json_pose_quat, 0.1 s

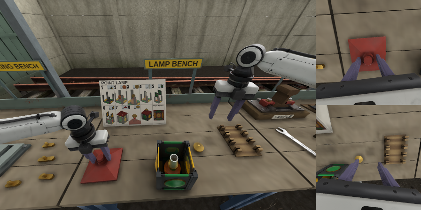R 460 -349 209, 0 0 -100, -30 -95 0, 70. L 426 207 58, 0 0 -100, 0 -100 0, 56. Base. Head -9 37. Camera 156 -13 544, 79 -12 -61, -15 -99 0
{"right": {"position": [0.460, -0.349, 0.209], "rotation": [0.001, -0.988, 0.154, 0.000], "gripper": 0.070}, "left": {"position": [0.426, 0.207, 0.058], "rotation": [0.000, -1.000, 0.000, 0.001], "gripper": 0.056}, "base": [0.000, 0.000, 0.000], "head": [-0.151, 0.651]}

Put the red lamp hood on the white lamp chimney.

{"left": {"position": [0.426, 0.207, 0.055], "rotation": [0.000, -1.000, 0.000, 0.000], "gripper": 0.025}, "head": [-0.152, 0.651]}
